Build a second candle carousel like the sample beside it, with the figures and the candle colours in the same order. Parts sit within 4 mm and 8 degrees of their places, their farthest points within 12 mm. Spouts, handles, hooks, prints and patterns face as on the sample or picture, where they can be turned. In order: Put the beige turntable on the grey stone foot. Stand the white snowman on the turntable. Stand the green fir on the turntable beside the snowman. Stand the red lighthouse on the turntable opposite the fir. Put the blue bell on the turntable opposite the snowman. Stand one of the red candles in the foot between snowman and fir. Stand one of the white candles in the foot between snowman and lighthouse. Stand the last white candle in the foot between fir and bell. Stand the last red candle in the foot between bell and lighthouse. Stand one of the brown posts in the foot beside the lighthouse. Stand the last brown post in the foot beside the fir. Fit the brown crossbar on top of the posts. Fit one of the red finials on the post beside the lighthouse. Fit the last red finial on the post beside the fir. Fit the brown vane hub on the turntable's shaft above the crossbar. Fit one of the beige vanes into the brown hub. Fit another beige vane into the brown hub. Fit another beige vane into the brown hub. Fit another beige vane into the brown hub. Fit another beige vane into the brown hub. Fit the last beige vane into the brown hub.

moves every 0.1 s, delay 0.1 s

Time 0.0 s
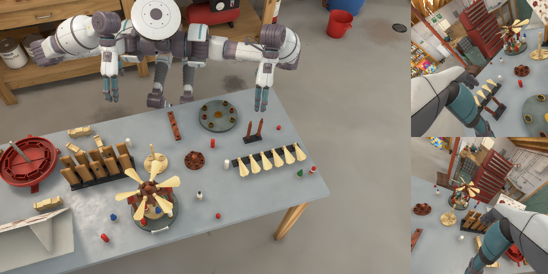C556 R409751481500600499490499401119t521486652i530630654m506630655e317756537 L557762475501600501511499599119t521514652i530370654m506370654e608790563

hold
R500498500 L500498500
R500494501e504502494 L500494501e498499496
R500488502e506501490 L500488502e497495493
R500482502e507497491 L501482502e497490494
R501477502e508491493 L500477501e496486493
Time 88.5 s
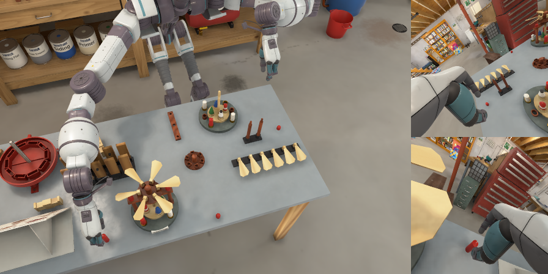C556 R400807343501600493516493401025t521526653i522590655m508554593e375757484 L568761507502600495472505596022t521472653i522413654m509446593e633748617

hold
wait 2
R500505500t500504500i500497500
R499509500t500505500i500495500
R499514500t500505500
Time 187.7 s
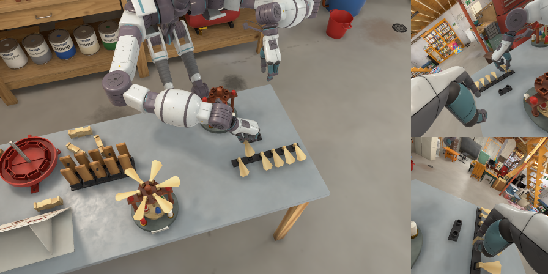C556 R543797446504600503600496502000t521545652i524571655m509554585e411750476 L568762507500600495472505596022t521472653i522413655m509446593e633750617

R469463544500511500500t503519493m500500496e453473508
R469465545500511500500e456472510
R468466545499512500500
R469467545499512500500m500501498
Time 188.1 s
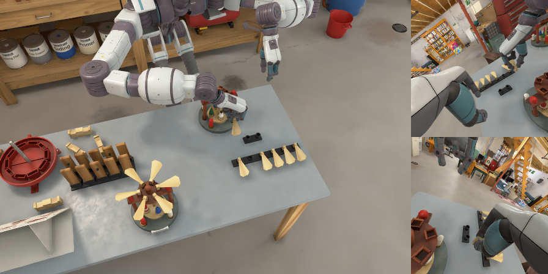C556 R531782464505600501599495486000t521545652i524571655m509554581e391738479 L568762507500600495472505596022t521472653i522413655m509446593e633750617

R471471542500511500500
R474476537500509501500e475481511
R479484530500508501500
R483492524500506501500
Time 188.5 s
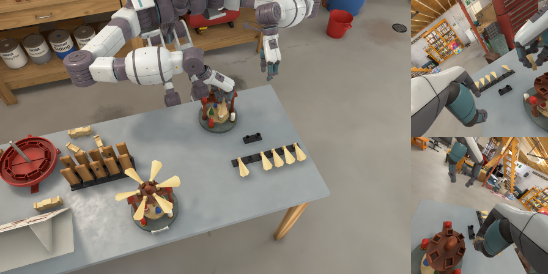C556 R519771481506600499596494472000t521545652i524571655m509555579e378730484 L568762507501600495472505596022t521472653i522413655m509446593e633750617

R488499517500504501500
R492502511500503501500
R497502505
hold
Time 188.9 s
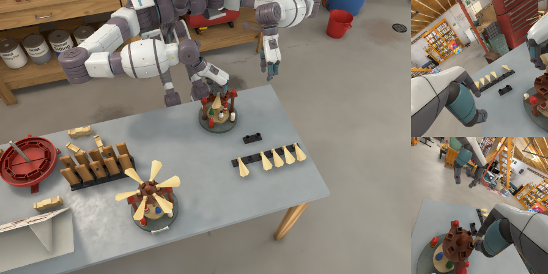C556 R515770487505600498594494466000t521545652i524571655m509555579e373728486 L568762507501600495472505596022t521472653i522413655m509446593e633750617

R500500500
hold
hold
R499504500499502499500t505528489i505472487m500501500
R499508501498504499500t506531487i506469485
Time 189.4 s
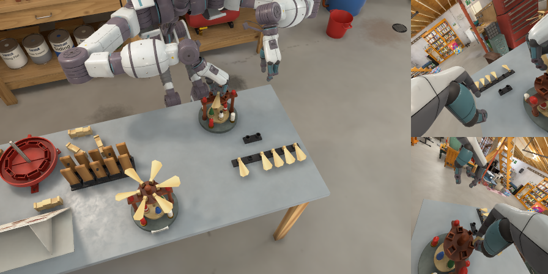C556 R515770488505600498594495466000t521545652i524571655m509555579e373728486 L568762507501600495472505596022t521472653i522413655m509446593e633750617

R499509502499504499500t506532486i506468484
R500508501i505468484
R500508500e499502500
R500509500t506532486e501501500
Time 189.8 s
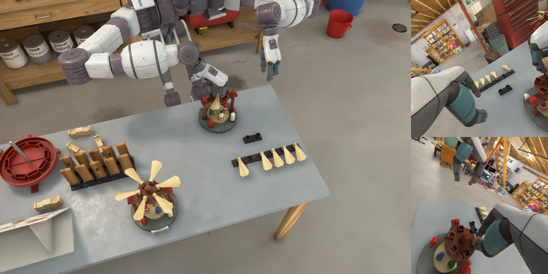C556 R515774488506600496592493462000t521545652i525570655m509556579e372729486 L568762507501600495472505596022t521472653i522413655m509446593e633750617

R500510500e501501500
R500512500
R500513500
R500512500
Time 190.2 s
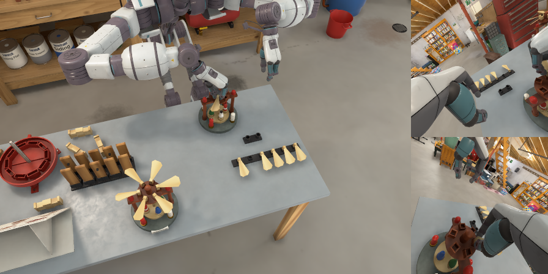C556 R515777488506600496592493462000t521545652i524570654m509556579e372729486 L568762508501600495472505596022t521472653i522413655m509446593e633750617

R500511500
R501510500t505532486
R501506500500500501500
R500503500
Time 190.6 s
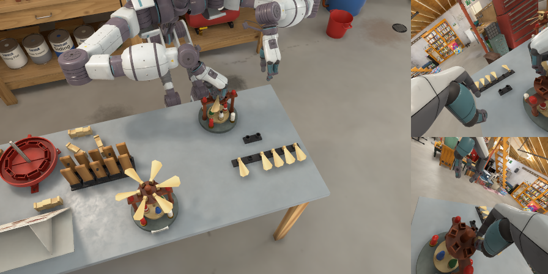C556 R515777488507600496592492462000t520546652i524571655m509556579e372730486 L568762508501600495472505596022t521472653i522413655m509446593e633750617

R500503500
hold
hold
R500503500
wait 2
R500502501498500500500t502517495i503483494
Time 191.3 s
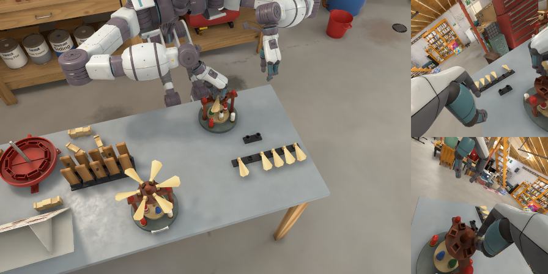C556 R515777488506600496592493462000t520546652i524571655m509556579e372730486 L568762508501600495472505596022t521472653i522413655m509446593e633750617

R500502501497501501500t500501500i500499500
R500502501497501501500t500499500i500501500
hold
Rt501500499i500500499
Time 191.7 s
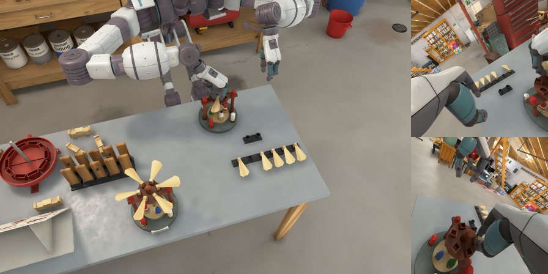C556 R515777488506600493592492461000t520544653i524573655m509556579e373730486 L568762508501600495472505596022t521472653i522413655m509446593e633750617

R500499500t501500500i500501500
R500488500t501496500i500504500m500500501
R501477498500499500500t501493500i499507500m500501504
R504475490500497500500m500499508e502489501
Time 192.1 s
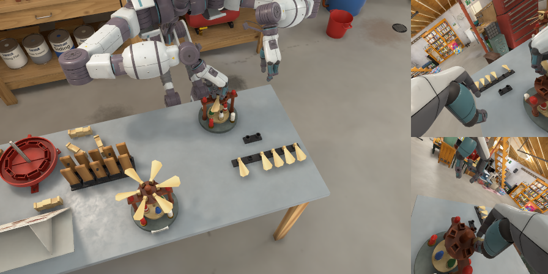C556 R515774488506600493592492461004t520541653i524575655m509556579e373729486 L568762507501600495472505596022t521472653i522413655m509446593e633750617

R508482481501495500500t501496501i499503500m500499505e505494499
R513489467502492500500m499498508e509501496
R517495457503489500500t500500501m499499506e515507493
R519501455503488499500m500500506e518509492
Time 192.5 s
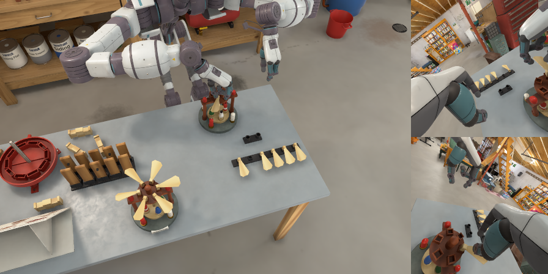C556 R518767479506600495595493470011t521536653i523580655m509554588e375727486 L568762508501600495472505596022t521472653i522413655m509446593e633750617

R518510459502489499500
R516523462501490500500m500500502
R515536463501490500500
R516545461502490500500e523528491
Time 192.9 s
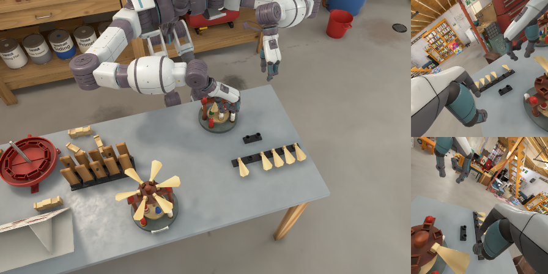C556 R525773462506600499599494485010t521536654i523579655m509554592e383732482 L568762508501600495472505596022t521472653i522413655m509446593e633750617

R517548459502489500500e528529491
R518548459501489500500e531531492
R517549461501489500500e533533493
R515543463501491500500
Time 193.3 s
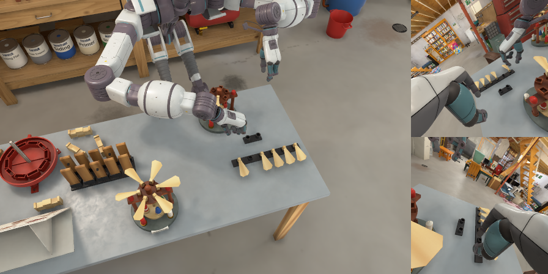C556 R532793446506600503600494500010t521536654i523579655m508554593e395744478 L568762507501600495472505596022t521472653i522413655m509446593e633750617

R513538468501492500500
R511530474501493500500
R509524480500494500500
R506516486
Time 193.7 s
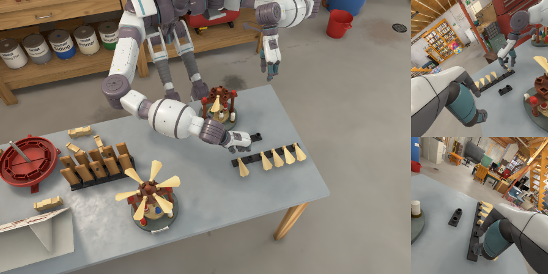C556 R537807434505600506599494511010t521536654i523579655m508554593e408756476 L568762507501600495472505596022t521472653i522413655m509446593e633750617

R504510492499498500500
R502504496
hold
hold
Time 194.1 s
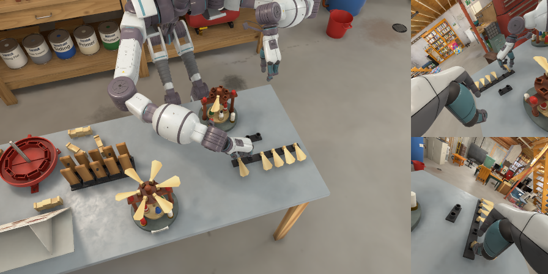C556 R539811430505600506599495514010t521536654i523579655m508554593e414759476 L568762507501600495472505596022t521472653i522413655m509446593e633750617

hold
hold
R499504499t500499500i500502500e501496499
R499508499e500500500
R500511499i500501500
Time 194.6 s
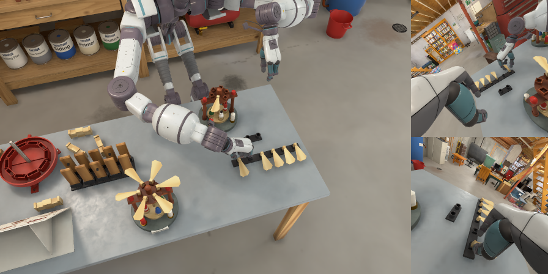C556 R538812430505600506599495514011t521536654i523580655m508554593e414759476 L568762507501600495472505596022t521472653i522413655m509446593e633750617

R500513499
R500513499
R500510500
R501506500
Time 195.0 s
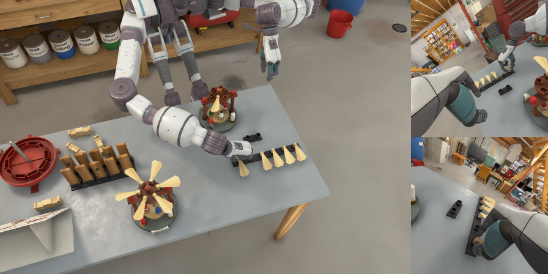C556 R538817430505600506599495514011t521536654i523581655m508554593e414761477 L568762507501600495472505596022t521472653i522413655m509446593e633750617

hold
R500501500
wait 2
Rt500505500i500497500
R500501500t500506500i500496500
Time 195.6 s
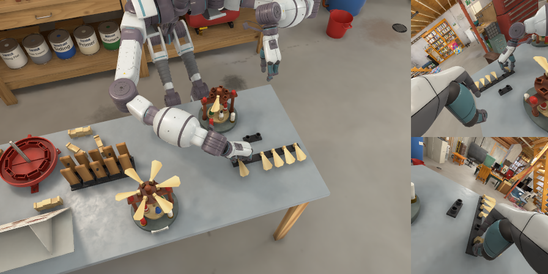C556 R539818430505600506599495514011t521536654i523581655m508554593e414762477 L568762507501600495472505596022t521472653i522413655m509446593e633750617

Rt500506500i500495500
Rt500506500i500495500
Rt500505500i500495500
Rt500505500i500495500
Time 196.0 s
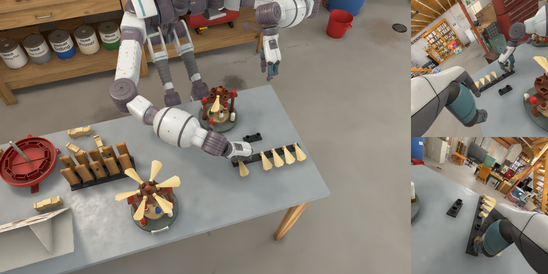C556 R539818430505600506599495514001t521543654i524575655m508554593e414762477 L568762507501600495472505596022t521472653i522413655m509446593e633750617

Rt500501499i500497500
Rt501508497i501493497m500500499
Rt502516494i503485494m500500496
R500499500t503522492i504480492
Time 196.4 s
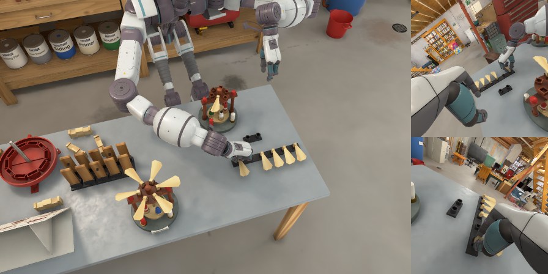C556 R539818430505600506599495514000t521545653i524572655m508554592e414762477 L568762507501600495472505596022t521472653i522413655m509446593e633750617

R500490500m500500496
R499479502500501500500m500500496
R496468510500506500500i502481493m500500496e482477499
R491462519500513500500m500500496e467470500
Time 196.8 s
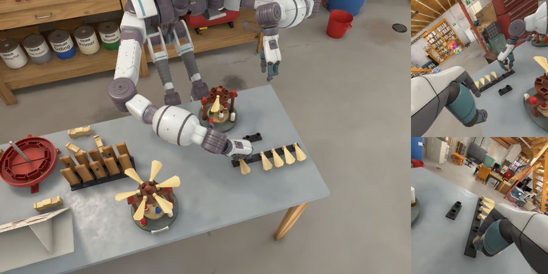C556 R538813430505600506599495513000t521546653i526572654m508554587e414761476 L568762507501600495472505596022t521472653i522413655m509446593e633750617

R485456529499520500500m500500496
R482454536499524500500
R481452540499526500500m500500496
R481452540500527500500
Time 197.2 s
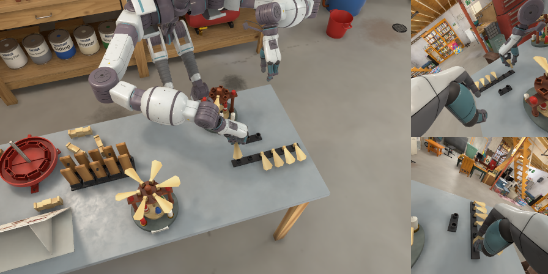C556 R533795442506600502599494484000t521546653i524572654m509554583e398747477 L568762507500600495472505596022t521472653i522413655m509446593e633750617

R481451540500528500500e469457511
R482452540500528500500m500501498e478459511
R482453540500527501500e484460511
R482458538500526501500
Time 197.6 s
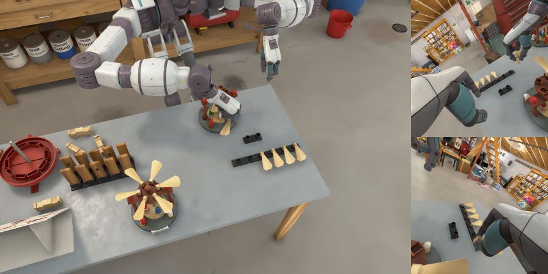C556 R525776459507600499585493449000t521546653i524572654m509555580e384730482 L568762507501600495472505596022t521472653i522413655m509446593e633750617

R483467536500525501500
R484475535500525501500
R482488539500527502500e510472505
R481497542500529503500
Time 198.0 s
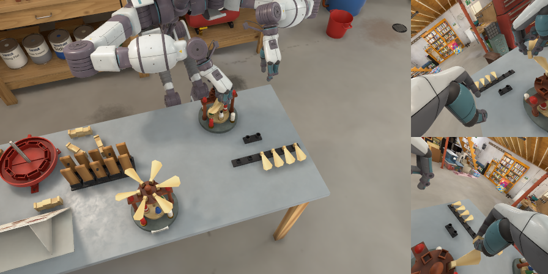C556 R518763473507600496562492422000t521546653i524572654m509555579e381718485 L568762507501600495472505596022t521472653i522413655m509446593e633751617

R482503541500528503500
R484507537500525503500
R487512529500520503500e524486498
R490517521501515502500e521490499
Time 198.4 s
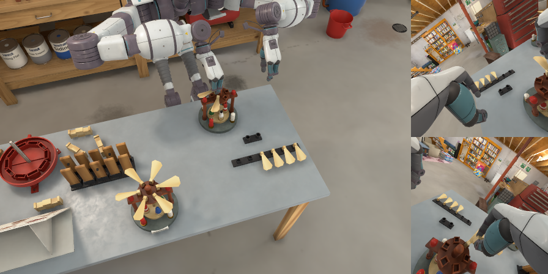C556 R510764489504600493530492405000t521546653i524572654m509555579e387709486 L568762508501600495472505596022t521472653i522413655m509446593e633750617

R494516513501510502500e515497497
R497512508501506502500
R499506504
hold
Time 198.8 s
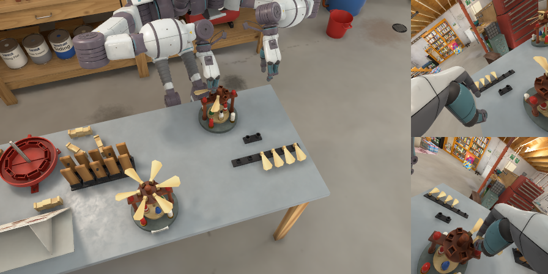C556 R508770494502600493518493402000t521546653i524572654m509555579e393708485 L568762507501600495472505596022t521472653i522413655m509446593e633750617

hold
hold
hold
R499506501499502498500t505529489i505472488
R499510503499503497500t505532486i506469485
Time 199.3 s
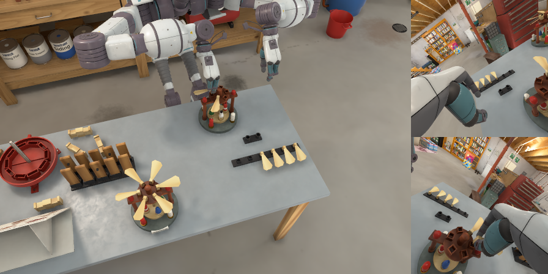C556 R508770494501600494518493402000t521546653i524572654m509555579e394708485 L568762507501600495472505596022t521472653i522413655m509446593e633750617

R499512502i506468485
R499509501t506532486
R500509500
R500509500
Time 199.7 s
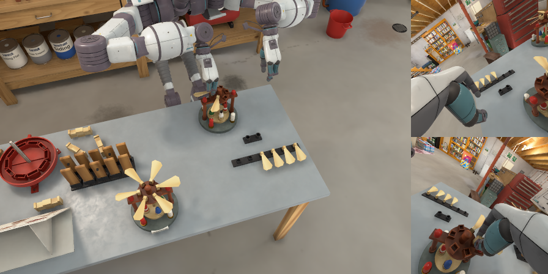C556 R508774495504600493515492401000t521547653i524572654m509555579e394710484 L568762507501600495472505596022t521472653i522413655m509446593e633750617

R500511500500500500500
R500514500e501505498
R501513500e503502499
R501512500
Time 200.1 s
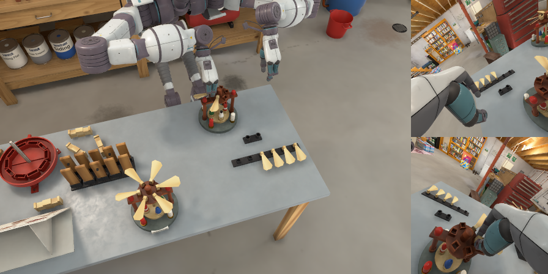C556 R508777495504600492515492401000t521547653i524572654m509555579e394712484 L568762508501600495472505596022t521472653i522413655m509446593e633750617

hold
Rt505532486
R501506499
R500503500
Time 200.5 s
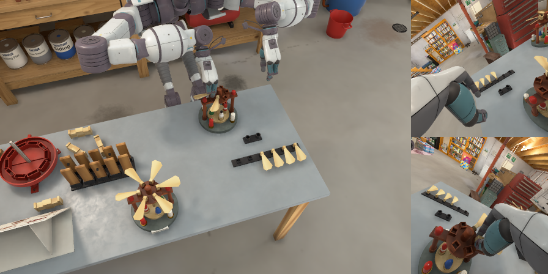C556 R508778495504600492515491401000t520547652i524572654m509555579e395712484 L568762508501600495472505596022t521472653i522413655m509446593e633750617

R500502500
hold
hold
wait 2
R501502500499499502500t503517494i503483494 L502505489500507499500t500499500i500501500
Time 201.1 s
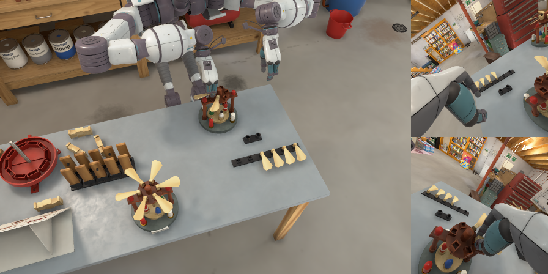C556 R508777495504600492515492401000t520547652i524572654m509555579e395711484 L568762508501600495472505596022t521472653i522413655m509446593e633750617

R501502500498498504500t500499500i500499500 L504510478500514499500t501495500i501506499m500500499
R502502499499498503500i500501500 L506517466501521498500t500499500i500502500m499500500
L507521458500526498500t500498500i500503500
Rt500500499 L507526452499530498500i500498500m500500501e495516481
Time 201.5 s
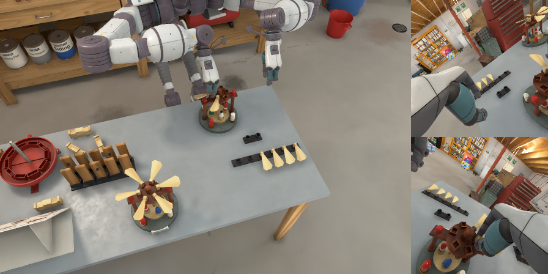C556 R508777495501600490517490402000t520545653i524574655m509555579e396711484 L569765500502600496488504599018t522469653i523416654m509446592e632753614

R499499500t500499500i500501500 L508530450499531498500i500499500e494517479
R499489500t500496500i499504500 L509533450498532498500
R499477498i499504499 L509536450498532499500
R495472494e487487507 L508539451498531499500
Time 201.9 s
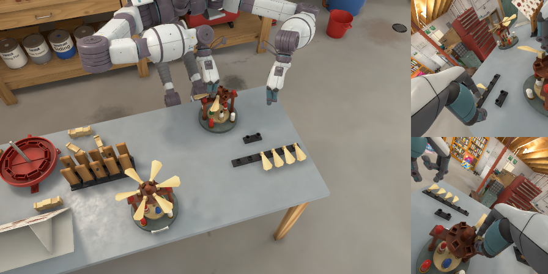C556 R508776495501600491517491402002t520544653i524576655m509555579e396710484 L572777480503600495531504595019t522469653i523415655m509446593e629760604

R488473488t501497500i500501500m500499506e478489509 L508541451497531498500
R477478479501500500500i500500501m500499505e464497510 L507542454497530498500
R467481470502501500500t502498501m500499510e453505512 L506541456497528498500
R461484464e446510514 L505538461498524498500
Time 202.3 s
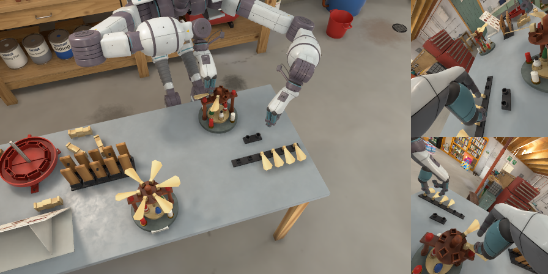C556 R503766491501600491517491402006t520540653i523579655m509554583e387707487 L575793461501600492569505573019t522469653i523415655m509446593e621769588

R460488463502501500500m500501505e448514515 L504535466498521498500
R463492467m500500503e455516514 L504527474498517499500
R468497471501501499500m500500503e462516513 L504523480498513499500
R474500477m500500503e471511512 L503515486499509499500
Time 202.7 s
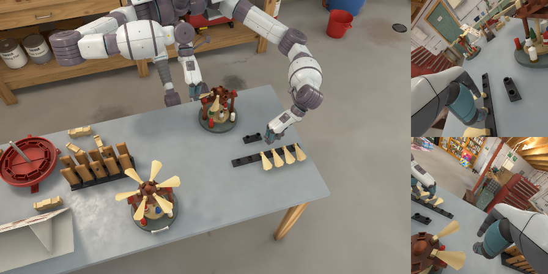C556 R487761476501600494516494401007t521539654i523578655m509554590e367712493 L577807447499599490588506548019t522469653i523415655m509446593e610774571

R480502481501501500500 L501510491499505499500
R486502487 L501504496
R492502492 L501502499500501499500
R496501497
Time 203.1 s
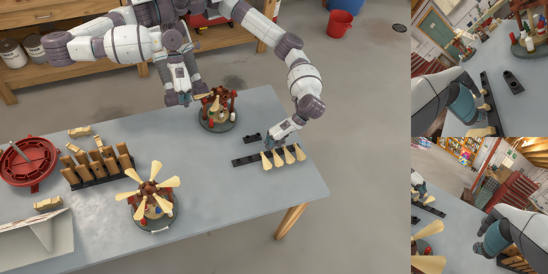C556 R479761468501600495515495401007t521539654i523578655m509554593e358716497 L577812442499599489591506540019t522469653i523415655m509446593e606775566

R499500499
hold
hold
R500500500
hold
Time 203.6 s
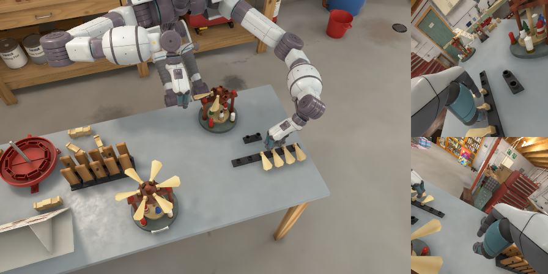C556 R478761467501600495515495401007t521539654i523578655m509554593e357716497 L578812442499599489592505539019t522469653i523415655m509446593e606774565

hold
L500503500t500497500i500503500
L501507500t500496500i500505500
L501512500
L501513500t500496500i501505500
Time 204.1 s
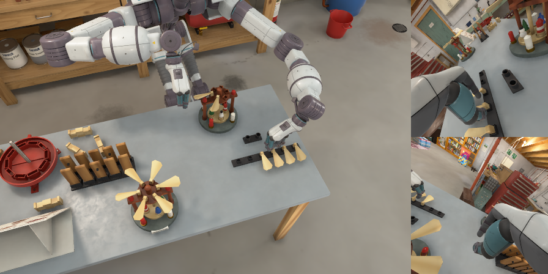C556 R477761467501600495515495401007t521539654i523578655m509554593e357716497 L578813442499599489592505539014t522466653i523418655m509446593e605775565

L500513501i501505500
L500510501t500497500i501505500
L500507500t499497500i500505500
Lt499496500i500505500
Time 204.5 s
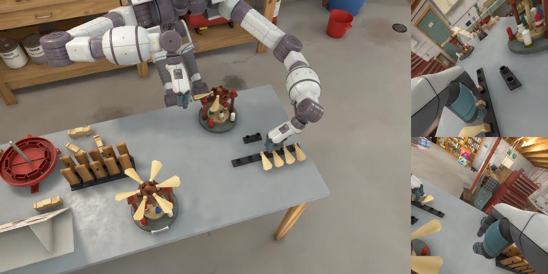C556 R478761467501600495515495401007t521539654i523578655m509554593e357716497 L578818443499599489592505539008t522463653i524423655m509446593e605777566

L500502500i500505500
Lt500496500i501505500
Lt500496500i500501500
Lt500496500
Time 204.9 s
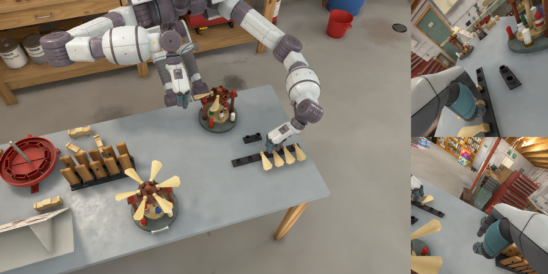C556 R477761467501600495515495401007t521539654i523578655m509554593e357716497 L578819443499599489592505539002t521459653i524428655m509446593e605778566

Lt500501500i500503499
L500498500t501494498i502511497m500500498
L500490500t502486495i503519494m500501496
L499480501500499500500t502480493i504523491
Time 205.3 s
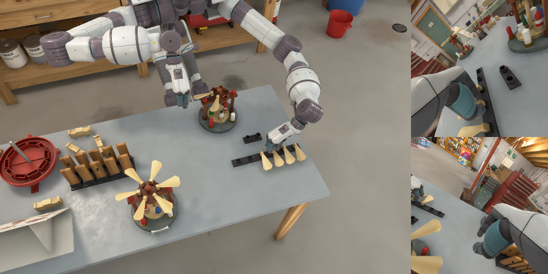C556 R477761467501600495515495401007t521539654i523578655m509554593e357716497 L578818443499599489592505539000t521457653i524429655m509446592e605778566

L493471507499498500500i504521492m500500496e510488508
L485467514499496500500t502480493m500500496
L475464522499493500500m500500496
L467462528499491500500m500500496
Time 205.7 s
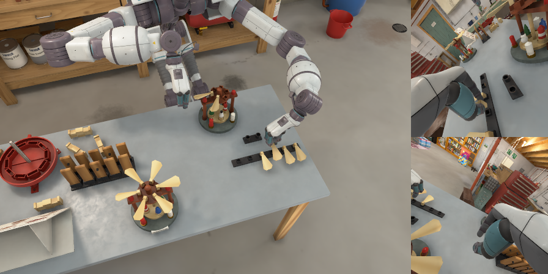C556 R478761467501600495515495401007t521539654i523578655m509554593e357716497 L574807446500599488590505543000t521456652i526430655m509446587e608774569

L463462532499490500500
L461463533499490500500t504481494m500500496e518487524
L460465534499489500500e516485522
L459466535499489500500m500500497e513485518
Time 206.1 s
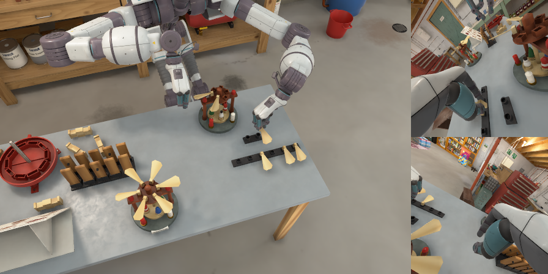C556 R478761467501600495515495401007t521539654i523578655m509554593e357716497 L559792459503599486583505556000t520456652i526430655m509446582e616770579

L458469536499489501500m500499498e510487515
L457471536499489501500e508486511
L457473536499489500500e506485507
L458475535500489500500t505481493m500499499e503484501
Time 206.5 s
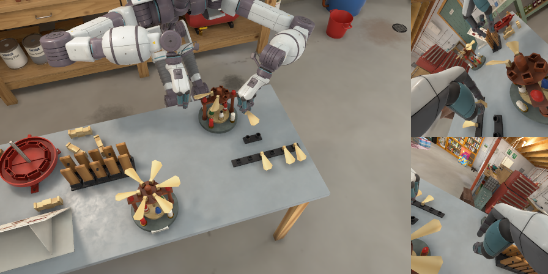C556 R478761467501600495515495401007t521539654i523578655m509554593e357716497 L542780474506599485573506568000t521456652i526430655m509445580e621764586

L462478532500490500500
L467482528500491500500
L473489523500492500500
L478495519500494500500
